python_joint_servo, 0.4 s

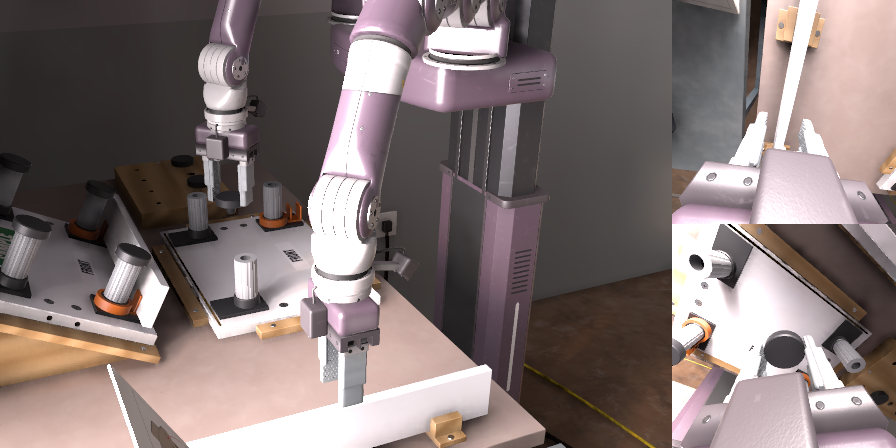R joints -31 33 54 67 -1 26 -13, 399 16 156, -1 -1 -100, 71 -71 0, 50. L joints 44 84 -11 72 0 36 -44, 429 540 114, 0 0 -100, 0 -100 0, 43. Torso joints 881. Base. Camera 772 1274 671, -38 -83 -40, -91 41 1
right.servo_j([-0.544, 0.582, 0.942, 1.171, -0.012, 0.454, -0.229])
right.gripper.move(0.050)
left.servo_j([0.762, 1.459, -0.200, 1.255, 0.005, 0.624, -0.769])
left.gripper.move(0.043)
torso.move(0.881)
base.move(0.000, 0.000, 0.000)

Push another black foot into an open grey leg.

right.servo_j([-0.720, 0.818, 0.735, 0.930, -0.005, 0.668, -0.059])
right.gripper.move(0.040)
left.servo_j([0.761, 1.459, -0.200, 1.256, 0.005, 0.624, -0.770])
